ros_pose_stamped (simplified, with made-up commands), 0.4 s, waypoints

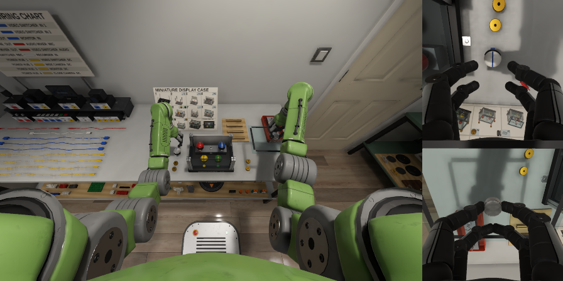R 568 -346 222, 0 0 -100, 0 100 0, 20, tips 19 -17 145, 18 19 146, -18 5 141, -18 -4 141. L 573 221 121, -1 0 -100, -5 100 0, 43, tips 19 30 146, 18 -30 146, -18 -30 146, -18 29 146. Base. Head 0 55. Camera 108 0 818, 57 0 -82, 0 -100 0
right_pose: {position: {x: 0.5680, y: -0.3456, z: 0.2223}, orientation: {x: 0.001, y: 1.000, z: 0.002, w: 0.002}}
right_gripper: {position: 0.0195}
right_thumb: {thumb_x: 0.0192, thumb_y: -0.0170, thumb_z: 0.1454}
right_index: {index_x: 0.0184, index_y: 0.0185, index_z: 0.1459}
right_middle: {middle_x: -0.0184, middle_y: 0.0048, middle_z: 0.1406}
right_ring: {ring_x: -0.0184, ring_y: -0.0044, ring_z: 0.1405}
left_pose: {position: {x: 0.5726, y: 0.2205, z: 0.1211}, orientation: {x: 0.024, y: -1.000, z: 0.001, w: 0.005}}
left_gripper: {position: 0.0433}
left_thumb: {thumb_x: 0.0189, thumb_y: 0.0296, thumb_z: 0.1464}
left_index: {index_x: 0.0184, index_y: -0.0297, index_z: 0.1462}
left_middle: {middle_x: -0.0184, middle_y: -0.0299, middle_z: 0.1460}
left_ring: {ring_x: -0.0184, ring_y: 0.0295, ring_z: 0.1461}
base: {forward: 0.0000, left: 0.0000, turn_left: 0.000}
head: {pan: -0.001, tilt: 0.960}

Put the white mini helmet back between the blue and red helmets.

right_pose: {position: {x: 0.5675, y: -0.3460, z: 0.2234}, orientation: {x: 0.001, y: 1.000, z: 0.001, w: 0.001}}
right_gripper: {position: 0.0049}
right_thumb: {thumb_x: 0.0181, thumb_y: 0.0180, thumb_z: 0.1253}
right_index: {index_x: 0.0174, index_y: -0.0315, index_z: 0.1089}
right_middle: {middle_x: -0.0184, middle_y: -0.0277, middle_z: 0.1165}
right_ring: {ring_x: -0.0184, ring_y: 0.0282, ring_z: 0.1164}
left_pose: {position: {x: 0.5728, y: 0.2196, z: 0.0273}, orientation: {x: 0.024, y: -1.000, z: -0.001, w: 0.001}}
left_index: {index_x: 0.0184, index_y: -0.0304, index_z: 0.1461}
left_middle: {middle_x: -0.0184, middle_y: -0.0300, middle_z: 0.1460}
left_ring: {ring_x: -0.0184, ring_y: 0.0292, ring_z: 0.1461}
head: {pan: -0.003, tilt: 0.960}
